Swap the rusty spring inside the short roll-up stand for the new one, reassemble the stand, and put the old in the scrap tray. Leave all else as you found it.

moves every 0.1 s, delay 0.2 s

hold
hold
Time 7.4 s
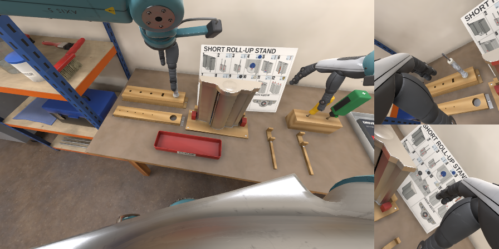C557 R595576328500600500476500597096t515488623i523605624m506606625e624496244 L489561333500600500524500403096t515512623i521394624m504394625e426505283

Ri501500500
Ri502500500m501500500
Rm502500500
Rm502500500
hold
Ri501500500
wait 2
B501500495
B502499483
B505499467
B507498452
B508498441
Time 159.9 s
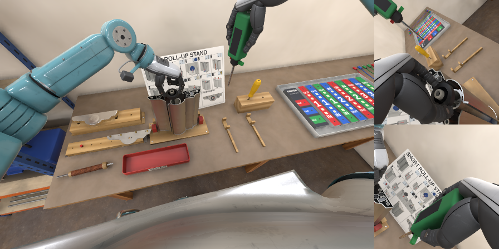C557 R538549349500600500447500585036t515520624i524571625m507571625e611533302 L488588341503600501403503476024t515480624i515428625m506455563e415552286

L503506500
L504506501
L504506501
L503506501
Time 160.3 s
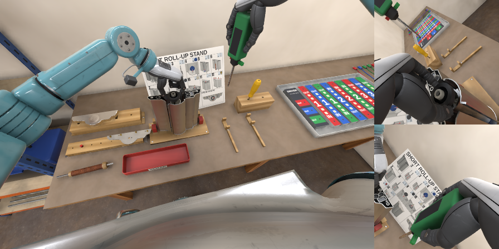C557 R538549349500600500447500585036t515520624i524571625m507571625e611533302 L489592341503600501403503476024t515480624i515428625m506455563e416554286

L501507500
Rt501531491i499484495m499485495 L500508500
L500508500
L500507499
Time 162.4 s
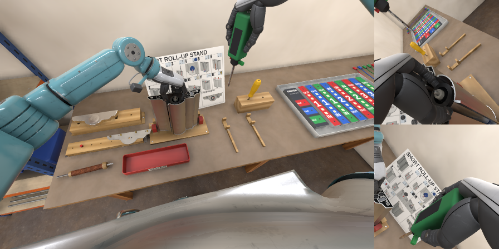C557 R538549349500600500447500585036t514520624i525570625m507571625e611533302 L490597342503600501403503476028t515483624i515425626m506456565e418557285

Lm500501504
L500501499t501508500i500493499m500501503
hold
Lt501509500i500492500m500500501
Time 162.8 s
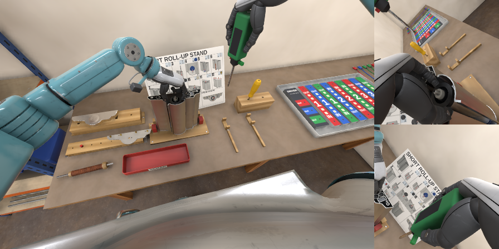C557 R538549349500600500447500585036t515520624i525571625m507571625e611533302 L490597342503600501403503476028t515483624i516424625m506456573e418557285

Li499491500
L500500499t501510500i499490500
L500497499t501511500
L500492499i499489500
L500487499t502510500
L500483499i500493501
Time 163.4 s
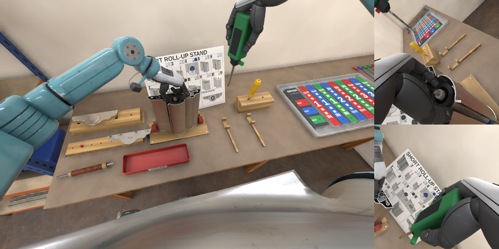C557 R538549349500600500447500585036t515520624i525571625m507571625e611533302 L490597342503600501403503476030t514485624i515422625m506457574e418557285

Rt505531491i497483495 L500480499t501498500i500501500e498487503
L500480499t502486499i501514499m500500498
L500484500t501477498i502522498m500500497
L500489500t501479497i502520497m500500497
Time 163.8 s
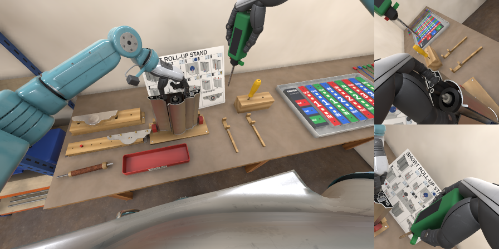C557 R538549349500600500447500585036t515520624i524571625m507571625e611533302 L490590342503600501403503476041t515492624i515415625m506457574e417553286

L500494500t499506501i499494501m500500502
Lt499513502m500500502
Lm500500502
Lm500500501
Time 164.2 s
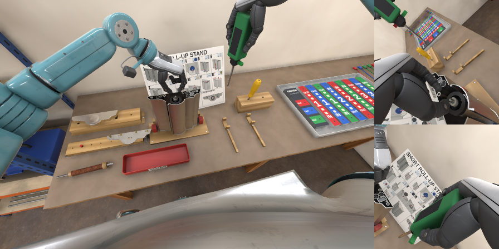C557 R538549349500600500447500585036t516520624i524571625m507571625e611533302 L490585342503600501403503476011t516471623i516434624m506457572e417550287

Rt502531490
Lt500503501i500496501
Lt500511501i500488501
Lt500516501i500481500
